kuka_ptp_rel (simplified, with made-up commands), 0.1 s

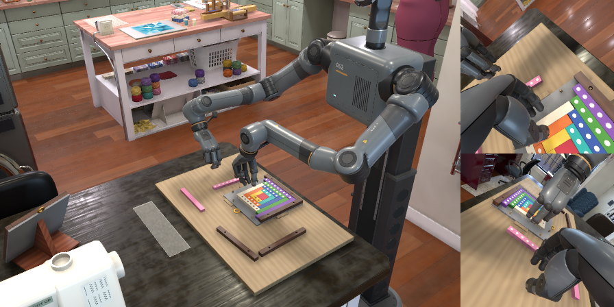R joints 18 44 -11 88 85 -89 -76, 521 -300 73, 0 4 -100, -1 100 4, 23, tips 16 27 124, 25 67 124, 6 67 124, -13 40 67. L joints 51 14 -68 90 52 -75 -4, 454 -125 66, -4 33 -94, -13 93 33, 24, tips 17 -27 123, 25 -67 125, 6 -67 125, -13 -40 67. Torso joints 843. Base. Camera 1130 1016 997, -40 -76 -52, -88 48 -2

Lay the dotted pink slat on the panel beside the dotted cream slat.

R: PTP_REL {A1 1.16, A2 -1.51, A3 -1.63, A4 0.08, A5 -1.28, A6 0.97, A7 1.55}
R: GRIP(22.8)
L: PTP_REL {A1 -1.75, A2 2.43, A3 0.70, A4 2.76, A5 -2.45, A6 0.25, A7 3.45}
L: GRIP(23.9)
